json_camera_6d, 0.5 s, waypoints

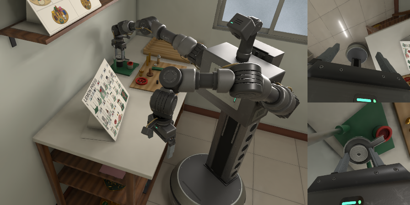R -262 -355 1881, -5 78 62, 77 43 -47, 59. L 23 161 947, -5 78 62, -59 -53 62, 110. Base. Camera 1001, 5 -78 -62
{"right": {"position": [-0.262, -0.355, 1.881], "rotation": [0.633, -0.455, 0.626, 0.772, 0.425, -0.472], "gripper": 0.059}, "left": {"position": [0.023, 0.161, 0.947], "rotation": [-0.808, 0.332, -0.486, -0.587, -0.526, 0.616], "gripper": 0.110}, "base": [0.000, 0.000, 0.000]}

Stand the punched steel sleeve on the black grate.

{"right": {"position": [-0.257, -0.373, 1.861], "rotation": [0.623, -0.460, 0.633, 0.781, 0.419, -0.464], "gripper": 0.057}, "left": {"position": [0.023, 0.161, 0.947], "rotation": [-0.808, 0.332, -0.486, -0.587, -0.527, 0.615], "gripper": 0.110}, "base": [0.000, 0.000, 0.000]}
